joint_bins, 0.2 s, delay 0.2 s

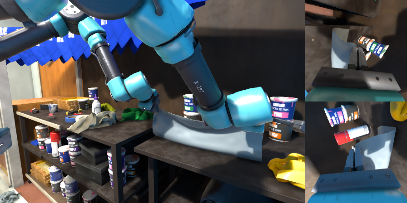R joints 3 67 70 -55 -24 -71, 942 -188 859, 81 45 -37, -32 -20 -93, 2. L joints -9 53 109 -113 55 50, 732 161 856, 59 48 -65, 55 35 76, 2. Camera 437 -517 999, 38 91 -14, 92 -39 -2

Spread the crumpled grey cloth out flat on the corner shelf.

135 126 142 131 119 116 0 125 138 137 119 145 149 0
